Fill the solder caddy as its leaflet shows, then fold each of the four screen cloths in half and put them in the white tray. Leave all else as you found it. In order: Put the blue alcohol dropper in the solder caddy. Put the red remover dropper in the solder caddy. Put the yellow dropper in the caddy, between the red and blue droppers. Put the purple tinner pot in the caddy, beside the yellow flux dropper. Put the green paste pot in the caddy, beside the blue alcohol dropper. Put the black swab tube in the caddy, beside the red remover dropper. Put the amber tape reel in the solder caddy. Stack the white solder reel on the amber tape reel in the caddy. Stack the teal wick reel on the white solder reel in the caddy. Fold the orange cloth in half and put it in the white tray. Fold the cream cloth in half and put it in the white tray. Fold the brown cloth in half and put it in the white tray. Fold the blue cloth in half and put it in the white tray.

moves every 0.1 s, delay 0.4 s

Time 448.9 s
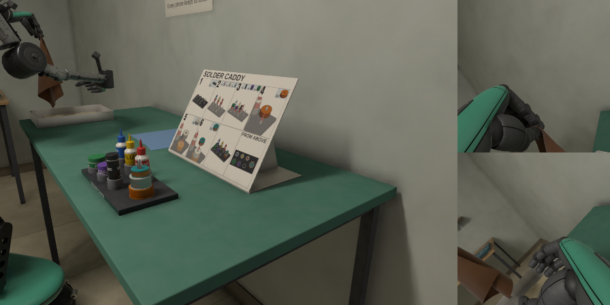C518 R339543619406525523524500597044t514517624i521576625m504576625r487577622l472578609e342513513 L290489636532580551484557420000t511457624i521451625m504450627r488453622l472451609e185470594

hold
hold
hold
hold
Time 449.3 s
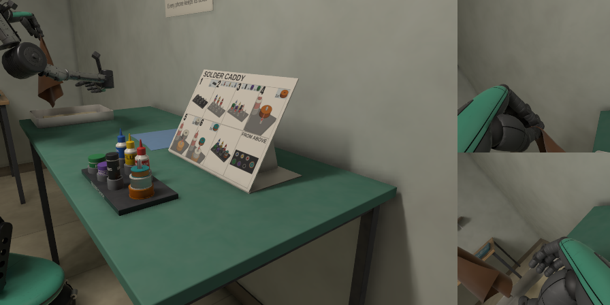C518 R339543619406525523524500597044t514517624i521576625m504576625r487577622l472578609e342513513 L290489636532580551484557420000t511457624i521451625m504450627r488453622l472451609e185470594

hold
hold
hold
hold
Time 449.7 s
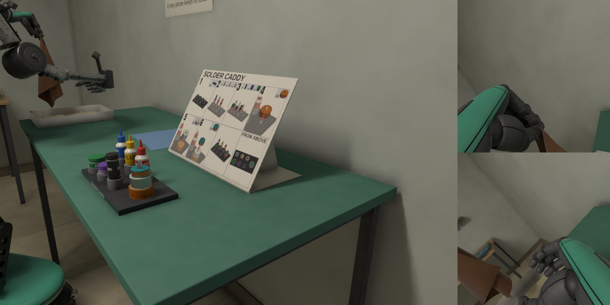C518 R339543619406525523524500597044t514517624i521576625m504576625r487577622l472578609e342513513 L290489636532580551484557420000t511457624i521451625m504450627r488453622l472451609e185470594

hold
hold
hold
hold
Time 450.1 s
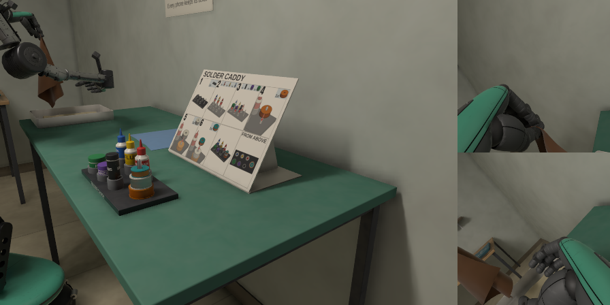C518 R339543619406525523524500597044t514517624i521576625m504576625r487577622l472578609e342513513 L290489636532580551484557420000t511457624i521451625m504450627r488453622l472451609e185470594

hold
hold
hold
hold
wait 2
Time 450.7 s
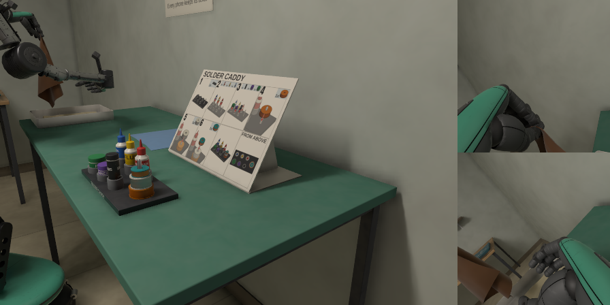C518 R339543619406525523524500597044t514517624i521576625m504576625r487577622l472578609e342513513 L290489636532580551484557420000t511457624i521451625m504450627r488453622l472451609e185470594

hold
hold
hold
hold
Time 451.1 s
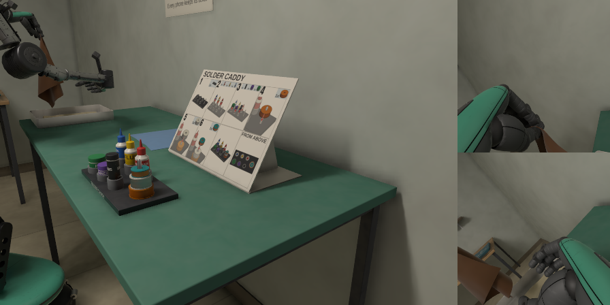C518 R339543619406525523524500597044t514517624i521576625m504576625r487577622l472578609e342513513 L290489636532580551484557420000t511457624i521451625m504450627r488453622l472451609e185470594

hold
hold
hold
hold
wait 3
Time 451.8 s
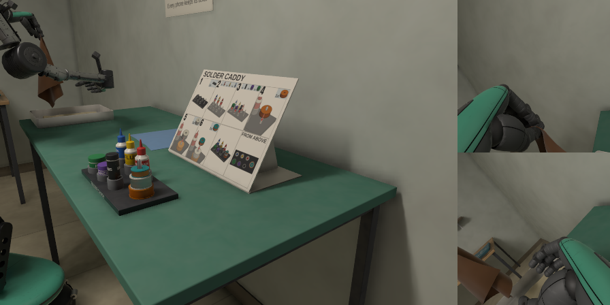C518 R339543619406525523524500597044t514517624i521576625m504576625r487577622l472578609e342513513 L290489636532580551484557420000t511457624i521451625m504450627r488453622l472451609e185470594

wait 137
R499499501500499500500t501501500i500499500m500499500r500496500l500497500 L500500500500501500500
R497498502500498500500t501509499i500496500m500498500 L500499500500502500500
R495497504500496500500t500503500i500498500r500497500l500498500 L500499500500503500500
R492497506500494500500t500507499i500496499m500498499l500499500 L500499500500505500500
R489495509500492499500t501515497i500491499m500494499 L501499500500507500500
R487494511500490499500t500502500i500498500m500499500 L501499501500509500500
R486493512500489499500t500495501i500502501m500500501 L501499501500510500500
R485493513500489499500 L501499501500511500500
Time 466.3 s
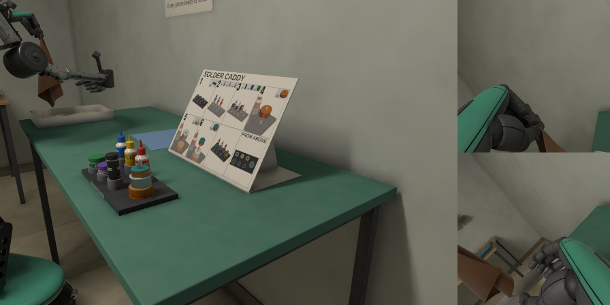C518 R338542620405524520521500598037t515522624i521574625m504574625r487573622l472576609e343513514 L290489636533580550482557420000t511457624i521451625m504450627r488453622l472451609e184470594

R484493513500488499500i500502500 L501498501500511500500e487491497
R484493513500488499500t500498500 L501499500500511499500
R485493513500489498500 L501499500500510499500
R486493512500490498500 L501499500499510500500
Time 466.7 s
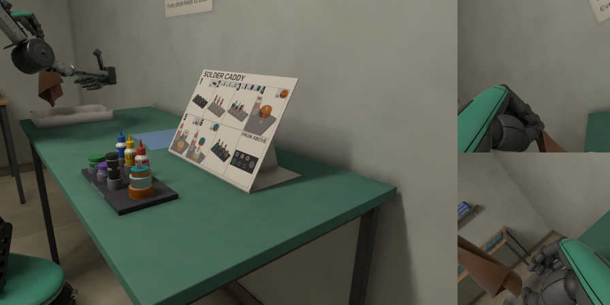C518 R333540624403525507507499600029t515527624i521570625m504572625r487573622l472575609e344510523 L291489636539580545472557423000t511457624i521451625m504450627r488453622l472451609e179468592

R488494510500491499500 L501498500500508500500
R491496507500493499500 L500499501500506500500
R494497505500496499500 L500500500500505500500
R496498503500497499500 L501499500
